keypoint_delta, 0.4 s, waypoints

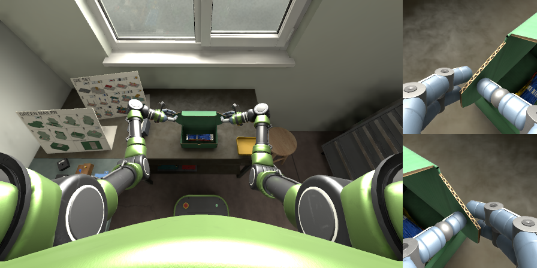R 140 767 526, -54 65 53, 74 6 67, 3, tips 0 -12 146, 12 5 146, -12 11 147. L -170 766 536, 58 65 49, 68 -6 -73, 9, tips 0 16 145, 12 -6 147, -12 -14 147. Base. Head 0 62. Camera 1688, 0 88 47, 100 0 0

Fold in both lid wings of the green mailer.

R500500500504500504497500498t500510496i500495498m500491497 L500500500494500506506499493t500491497i500503497m500508497 B500500500
